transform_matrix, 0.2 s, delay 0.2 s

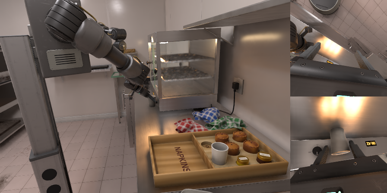R 558 161 59, 71 3 -71, -4 100 0, 66. L 417 325 224, 0 0 -100, 0 100 0, 110. Base. Camera 32 -913 456, 39 87 -30, 90 -43 -7
right matrix: -0.706 -0.042 0.707 0.558 -0.029 0.999 0.031 0.161 -0.708 0.001 -0.706 0.059; gripper: 0.066
left matrix: -1.000 -0.001 0.000 0.417 -0.001 1.000 0.000 0.325 0.000 0.000 -1.000 0.224; gripper: 0.110
base: 0.000 0.000 0.000

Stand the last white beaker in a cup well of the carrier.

right matrix: -0.706 -0.042 0.707 0.560 -0.028 0.999 0.032 0.161 -0.708 0.003 -0.706 0.058; gripper: 0.063
left matrix: -1.000 -0.001 0.000 0.416 -0.001 1.000 0.000 0.325 0.000 0.000 -1.000 0.224
